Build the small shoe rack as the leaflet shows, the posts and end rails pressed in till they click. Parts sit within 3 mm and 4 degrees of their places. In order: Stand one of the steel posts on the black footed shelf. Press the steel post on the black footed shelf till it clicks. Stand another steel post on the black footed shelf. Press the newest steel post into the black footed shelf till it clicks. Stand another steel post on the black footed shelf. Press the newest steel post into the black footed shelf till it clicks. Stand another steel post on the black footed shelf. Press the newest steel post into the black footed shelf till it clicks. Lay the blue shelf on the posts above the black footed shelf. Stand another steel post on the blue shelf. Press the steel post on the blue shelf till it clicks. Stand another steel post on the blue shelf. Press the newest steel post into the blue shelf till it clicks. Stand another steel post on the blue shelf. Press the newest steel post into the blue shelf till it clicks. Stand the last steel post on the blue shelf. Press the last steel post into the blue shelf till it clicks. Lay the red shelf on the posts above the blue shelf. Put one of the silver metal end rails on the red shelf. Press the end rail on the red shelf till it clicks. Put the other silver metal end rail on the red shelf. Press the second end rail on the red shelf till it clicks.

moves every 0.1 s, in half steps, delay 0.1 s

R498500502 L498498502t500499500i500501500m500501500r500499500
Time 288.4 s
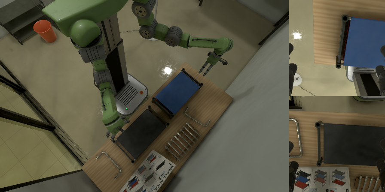C569 R466750291500600500564500577126t518426647i518574647m482574647r482426647e445715360 L624755405500600500436500423126t518574647i518426647m482426647r482574647e553708432

Lt500494500i500506500m500506500r500494500
Lt500488500i500512500m500512500r500488500
Lt500489500i500512500m500512500r500488500
Lt500491500i500511500m500511500r500489500
Lt500494500i500511500m500511500r500489500
Lt500495500i500511500m500511500r500489500
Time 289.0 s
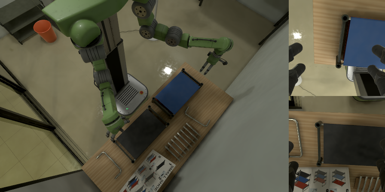C569 R466750291500600500564500577126t518426647i518574647m482574647r482426647e445715360 L624755405500600500436500423105t518561647i518440647m482440647r482560647e553707432

Lt500495500i500511500m500511500r500489500
Lt500493500i500511500m500511500r500489500
Lt500492500i500511500m500511500r500489500
Lt500491500i500512500m500512500r500488500
Lt500491500i500512500m500512500r500488500
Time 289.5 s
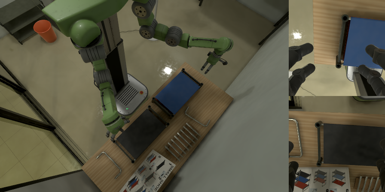C569 R466750291500600500564500577126t518426647i518574647m482574647r482426647e445715360 L624755405500600500436500423078t518551647i518456647m482456647r482544647e553707432

Lt500491500i500512500m500512500r500488500
Lt500492500i500512500m500512500r500488500
Lt500490500i500513500m500513500r500487500
Lt500488500i500512500m500512500r500488500
Lt500488500i500506500m500506500r500494500
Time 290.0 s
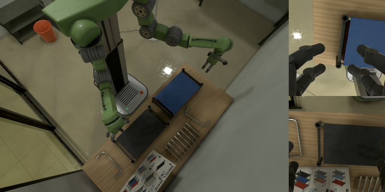C569 R466750291500600500564500577126t518426647i518574647m482574647r482426647e445715360 L624755405500600500436500423047t518537647i518474647m482474647r482526647e553707432

Lt500487500i500504500m500504500r500496500
Lt500498499i500504499m500504499r500496499
Lt500486495i500523491m500523491r500477491
Lt500496500i500501500m500501500r500499500
hold
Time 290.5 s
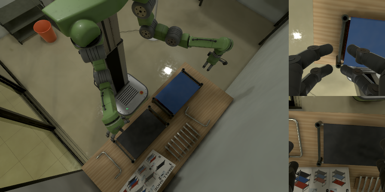C569 R466750291500600500564500577126t518426647i518574647m482574647r482426647e445715360 L624755405500600500436500423011t518519645i518491643m482491643r482509643e553707432

Lt500499500i500498501m500498501r500502501
Lt500500501i500495501m500495501r500505501
hold
Lt500501501
Li500497501
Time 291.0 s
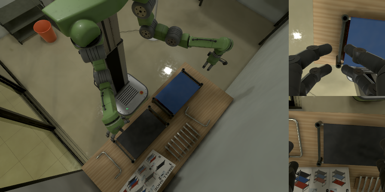C569 R466750291500600500564500577126t518426647i518574647m482574647r482426647e445715360 L624755405500600500436500423017t518518647i518485646m482485646r482515646e553707432

hold
hold
hold
L496498501
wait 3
B500500498
B502499492
B503499484
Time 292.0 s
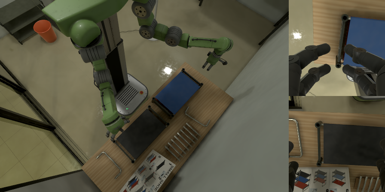C569 R466750291500600500564500577126t518426647i518574647m482574647r482426647e445715360 L624755405500600500436500423020t518518647i518482647m482483646r482517646e553708432

B505498475
R498500498 B506498467
L498498500 B508497459
B509496452
B511496446
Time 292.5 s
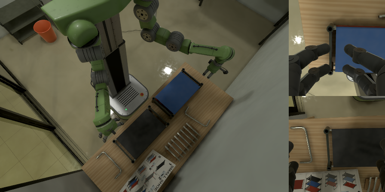C569 R455750289500600500572500570126t518426647i518574647m482574647r482426647e440715359 L623755386500600500429500430020t518518647i518482647m482483646r482517646e555707420

B512495440
B512495434
B513494428
B514494424
B515493420
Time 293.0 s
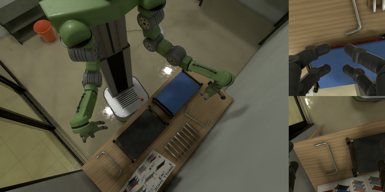C569 R427750287500600500585500552126t518426647i518574647m482574647r482426647e429715358 L613755344500600500415500448020t518518647i518482647m482483646r482517646e554707392

B516493418
B516493415
B516493414
B516493414
B516493415
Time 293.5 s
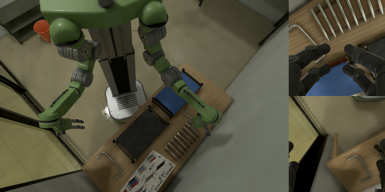C569 R390750294500600500597500524126t518426647i518574647m482574647r482426647e413715362 L585755293500600500403500476020t518518647i518482647m482483646r482517646e543707356

B516493416
B516493418
B515494421
B514494424
B513494429
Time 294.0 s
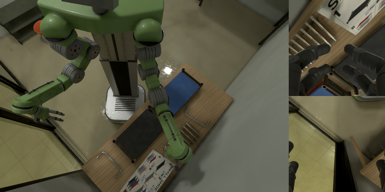C569 R357750312500600500600500494126t518426647i518574647m482574647r482426647e400715370 L542755252500600500400500506020t518518647i518482647m482483646r482517646e522707325

B513495434
B511495440
B510496446
B509496453
B508497460
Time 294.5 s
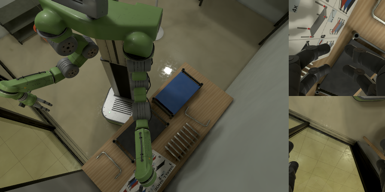C569 R336750332500600500596500471126t518426647i518574647m482574647r482426647e391715378 L503755231500600500404500529020t518518647i518482647m482483646r482517646e499707307

B506498468
B504499477
B503499485
B502499493
hold
